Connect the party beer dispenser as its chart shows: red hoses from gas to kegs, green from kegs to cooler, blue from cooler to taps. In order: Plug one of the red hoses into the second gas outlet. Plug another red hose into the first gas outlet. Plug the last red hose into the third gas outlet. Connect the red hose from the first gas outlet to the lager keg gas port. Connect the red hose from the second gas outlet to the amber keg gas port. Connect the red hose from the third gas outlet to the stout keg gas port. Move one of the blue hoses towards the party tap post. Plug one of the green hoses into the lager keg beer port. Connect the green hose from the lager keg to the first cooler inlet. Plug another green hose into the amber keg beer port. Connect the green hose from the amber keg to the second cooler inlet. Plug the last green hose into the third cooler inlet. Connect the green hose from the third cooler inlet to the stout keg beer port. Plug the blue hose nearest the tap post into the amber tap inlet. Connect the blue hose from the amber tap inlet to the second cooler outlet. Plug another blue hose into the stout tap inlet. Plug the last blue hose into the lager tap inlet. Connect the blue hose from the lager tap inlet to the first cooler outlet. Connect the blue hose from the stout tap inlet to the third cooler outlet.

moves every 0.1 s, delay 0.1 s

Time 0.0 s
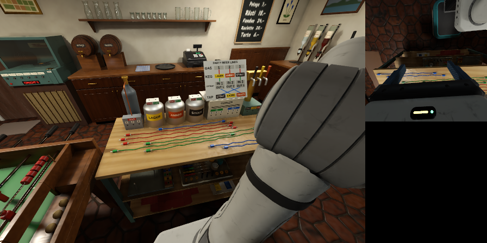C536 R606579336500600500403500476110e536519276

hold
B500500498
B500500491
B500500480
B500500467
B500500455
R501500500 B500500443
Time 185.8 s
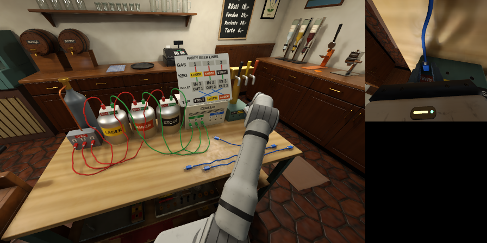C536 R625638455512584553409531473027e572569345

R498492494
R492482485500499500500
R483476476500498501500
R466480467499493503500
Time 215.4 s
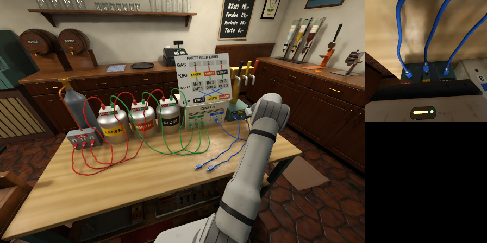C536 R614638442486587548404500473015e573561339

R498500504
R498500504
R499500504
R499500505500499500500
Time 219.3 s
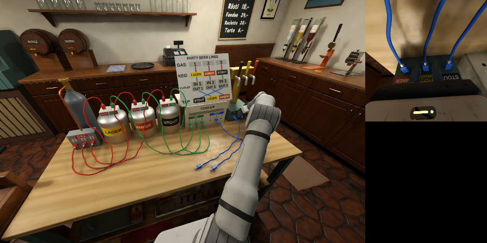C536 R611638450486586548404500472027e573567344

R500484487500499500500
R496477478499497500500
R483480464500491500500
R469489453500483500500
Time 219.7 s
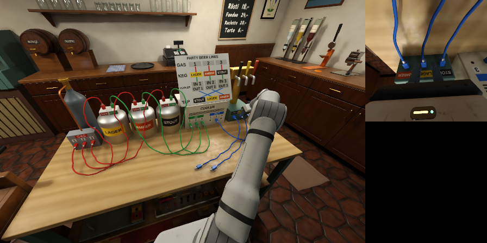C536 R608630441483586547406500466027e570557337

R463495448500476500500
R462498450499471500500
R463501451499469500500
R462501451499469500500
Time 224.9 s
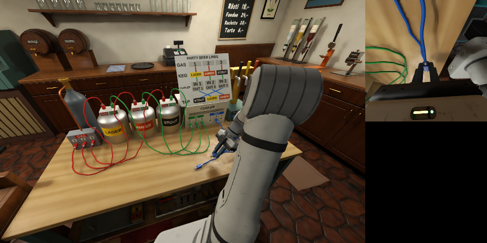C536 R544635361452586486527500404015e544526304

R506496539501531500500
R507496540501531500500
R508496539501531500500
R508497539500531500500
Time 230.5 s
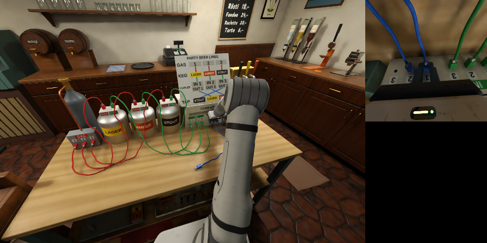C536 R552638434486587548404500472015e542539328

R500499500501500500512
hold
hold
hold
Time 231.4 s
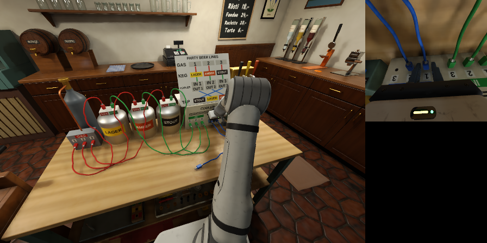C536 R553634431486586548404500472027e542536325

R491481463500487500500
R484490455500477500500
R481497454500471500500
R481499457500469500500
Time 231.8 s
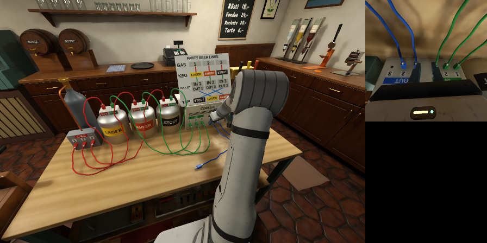C536 R547629414473586543416501446027e541529313

R482500458499469500500
R482500458499469500500
R482500457499468500500
R483500457500468500500
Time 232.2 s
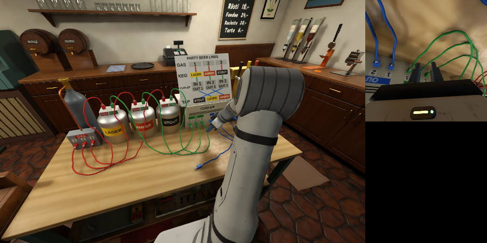C536 R539629396457586527448501414027e541527307

R484500457500469500500
R484500457499469500500
R484500456499468500500
R484500456499468500500
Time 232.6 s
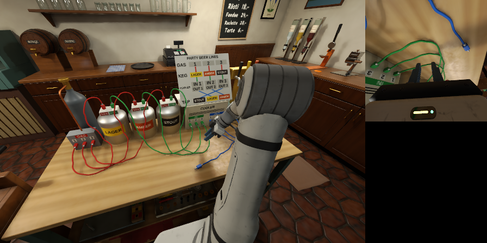C536 R532629378450586505491501400027e539525302

R485499456500469500500
R485500456499469500500
R485501455499470500500
R485503456499473500500
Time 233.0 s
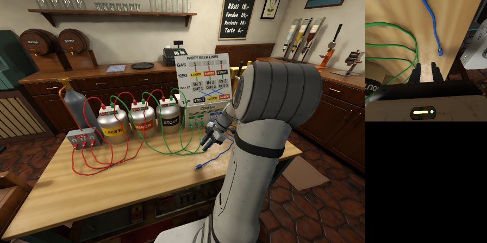C536 R526629359452586483535501406027e536523296

R489509466500482500500
R494516479500491500500
R498514491
R499509497
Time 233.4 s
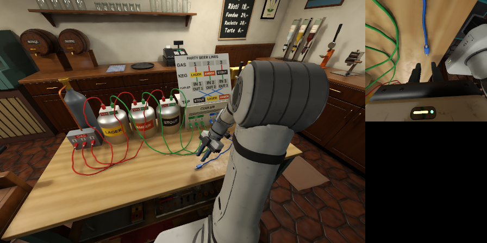C536 R523634349456586475551501414027e534522295

hold
hold
hold
R500504500
R501509500500500499500
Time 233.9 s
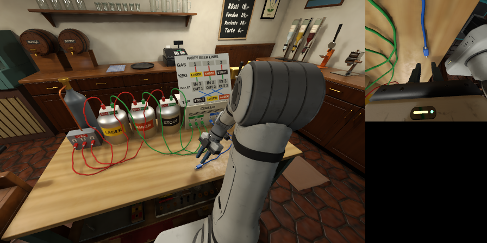C536 R522635349456586475551501414027e534522296

R501516500
R501521499499501499500
R501522499
R501518500500501499500
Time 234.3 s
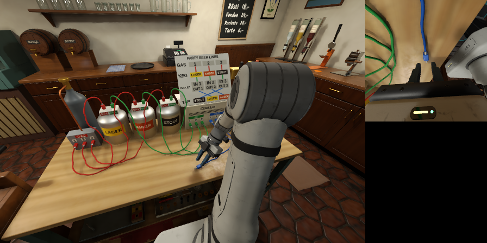C536 R523642348457586474550499413027e536524301

R500514500
R500511500
R500507500
R500504500
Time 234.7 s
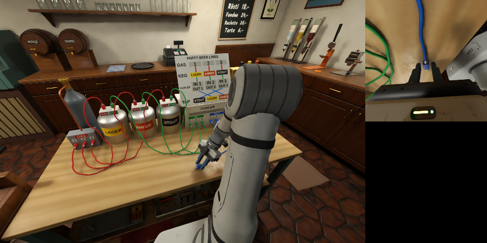C536 R523648348457587475550499413027e536525305

hold
R500501500
R500501500500500500473
hold
hold
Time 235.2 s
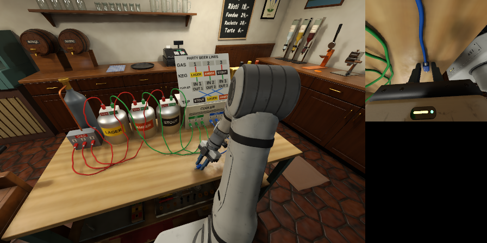C536 R523648349457587475550500413025e536526305

hold
R500501499
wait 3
R500497499
R501492500
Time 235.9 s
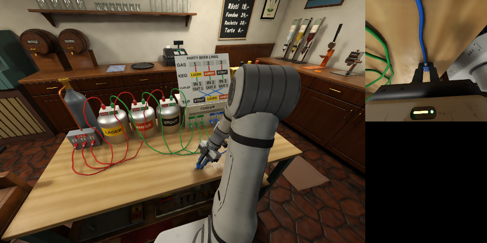C536 R523648349457587475550500413015e536525305

R504478505500501500500
R509467513500504500500
R518471527500513500500
R527484540500522500500
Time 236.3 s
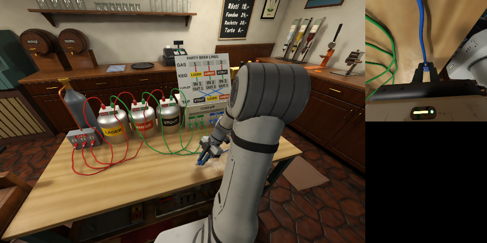C536 R525640351457587476547500412015e536524300

R531492545500528501500
R529495543500530501500
R528496542500531500500
R529497542500531499500
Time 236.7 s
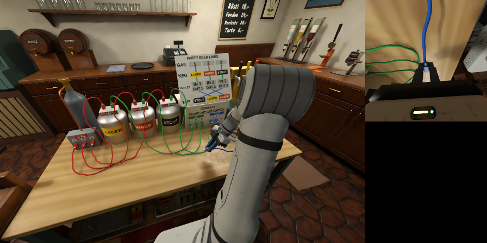C536 R538635371450586496506499400015e543526306

R529497542501531500500
R530497541501531500500
R530498542501531500500
R530498542501531500500
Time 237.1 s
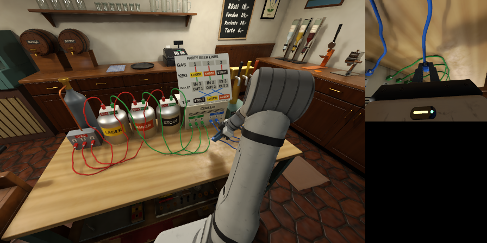C536 R551633389453586519461499408015e547529309

R531499541501531500500
R532500541500530499500
R531502541500530499500
R531504541501531500500
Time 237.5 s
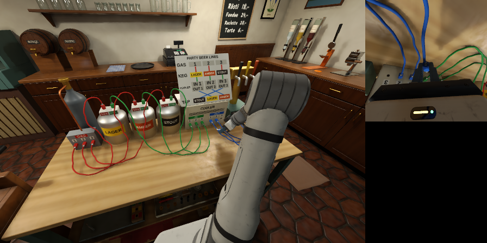C536 R564633406466587537425499434015e550532315

R531508541501529500500
R529510542501526500500
R517510538500517499500
R504506531500508499500
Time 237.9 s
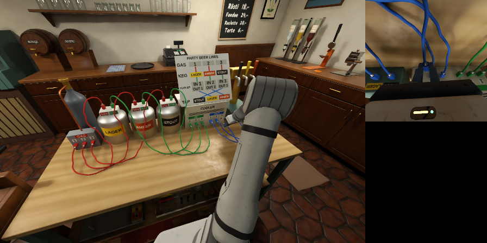C536 R575636421481586547406499465015e553537322

R497502520
R497501510
R499500503
R499500501
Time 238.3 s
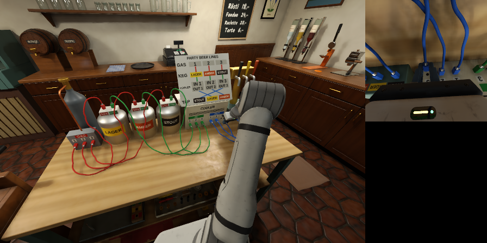C536 R576638431485587548404500472015e553541328

hold
hold
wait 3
R500500501
R499500503
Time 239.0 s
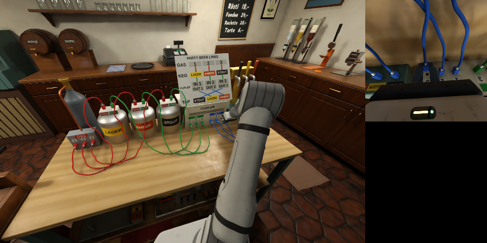C536 R576638431485587548404500472015e553541329

R498500504500501500500
R498499504
R499499504
R499499505
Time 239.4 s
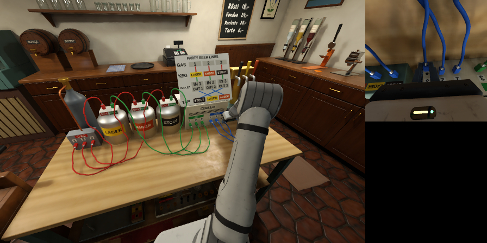C536 R575638433486587548404500472015e553542330

R499500505
R498500504
R499500504501500500500
R499499504
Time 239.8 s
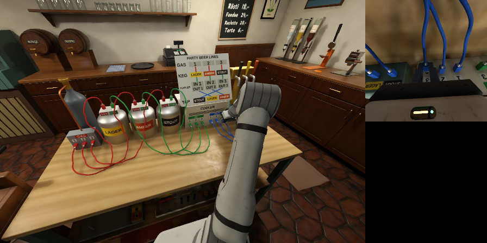C536 R575638435486586548404500472015e553543331

R499500504
R498500505
R498500506
R498500506
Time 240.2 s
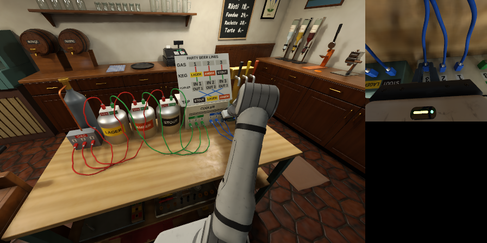C536 R574638437486586549404500473015e553544332

R498500506
R498500506
R498500507
R497500508
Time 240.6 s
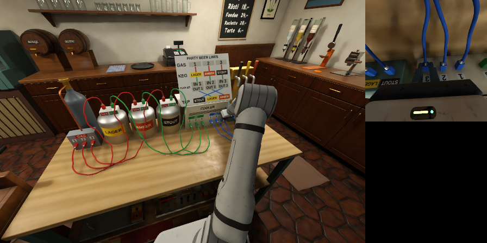C536 R574638439486587548404500472015e553545334

R497500510
R497500510
R497500510
R500501501500500500500
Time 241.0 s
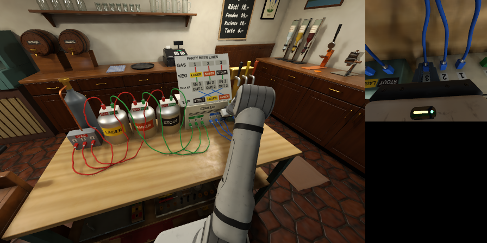C536 R573638440486587547404500472015e552546335

R500500501501500500500
hold
hold
hold
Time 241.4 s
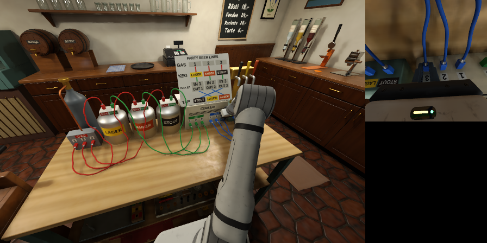C536 R574638439486587548404500472015e553545334

hold
R499500501501500500500
hold
R500500500
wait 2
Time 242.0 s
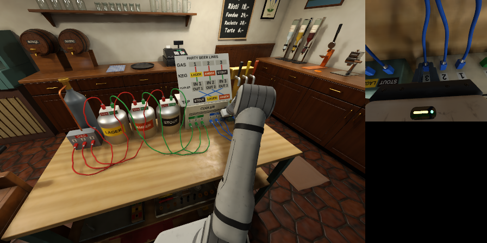C536 R574638439486587548404500472015e553545334

R500500500500500500514
R500500500500500500512
hold
hold
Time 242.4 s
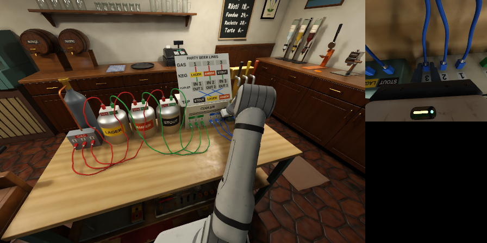C536 R574638439486587548404500472027e553545334

hold
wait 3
R501493497
R502486492
R505474483
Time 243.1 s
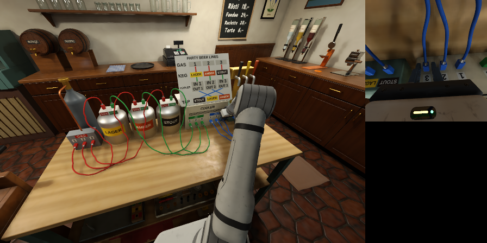C536 R574636438486587548404500472027e552544332

R508466474
R510461465
R511460460
R512461458500500500500
